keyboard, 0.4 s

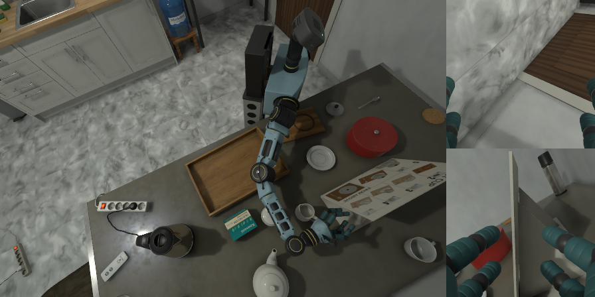R 358 846 75, 90 1 43, 37 50 -78, 36, tips 19 -25 132, 19 27 131, -19 27 131, -19 -27 131. L 442 1314 1272, 17 63 76, -4 -76 64, 112, tips 19 66 131, 19 -66 131, -19 -66 131, -19 66 131. Base. Camera 1781, -11 90 42, 99 13 0

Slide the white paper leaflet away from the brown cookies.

R> d26 r3 w17 x18 thumb 0 6 -2 index 0 -8 -1 middle 0 -8 -1 ring 0 8 -1
